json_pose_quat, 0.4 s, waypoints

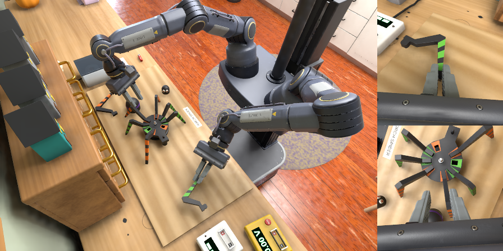R 623 -109 144, -20 32 -93, 90 43 -4, 30. L 573 247 58, 76 32 -57, 38 -92 0, 6. Base. Camera 769 497 821, -31 -49 -82, -85 53 0
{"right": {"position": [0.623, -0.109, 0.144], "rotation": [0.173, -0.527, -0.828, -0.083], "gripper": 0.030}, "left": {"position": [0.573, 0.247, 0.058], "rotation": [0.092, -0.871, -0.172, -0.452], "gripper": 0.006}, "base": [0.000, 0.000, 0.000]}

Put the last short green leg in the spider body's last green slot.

{"right": {"position": [0.587, -0.096, 0.187], "rotation": [0.328, -0.616, -0.705, -0.124]}, "left": {"position": [0.581, 0.203, 0.106], "rotation": [0.028, -0.871, 0.017, -0.490], "gripper": 0.000}}
